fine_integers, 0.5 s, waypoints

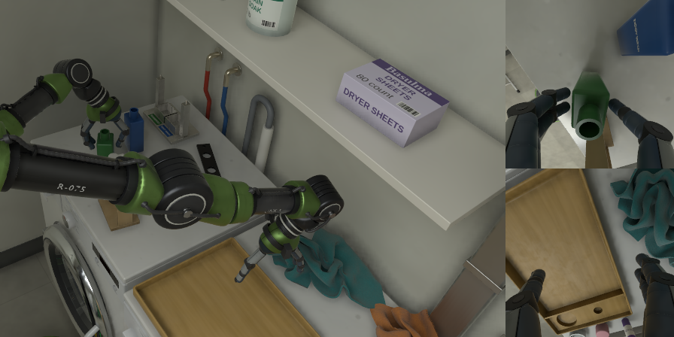R 661 -166 138, 0 0 -100, 100 0 0, 126, tips 0 -75 146, 12 74 147, -12 74 147. L 380 379 109, 0 0 -100, 97 -22 0, 55, tips 0 36 145, 12 -36 146, -12 -36 146. Base. Camera 233 -753 1086, 36 65 -67, 92 -35 15
66059,-16566,13801,-22202,-22204,43,12610,0,-7483,14560,1151,7361,14675,-1152,7361,14675,38037,37889,10878,24562,19546,-35,5481,0,3611,14536,1152,-3581,14649,-1151,-3581,14649,0,0,0

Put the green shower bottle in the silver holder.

66077,-16553,13794,-22206,-22208,22,12610,0,-7483,14560,1152,7360,14675,-1151,7360,14675,37986,37922,10491,24555,19549,-14,2498,0,1261,14084,1151,-1854,14408,-1152,-1852,14408,-5,-7,-1
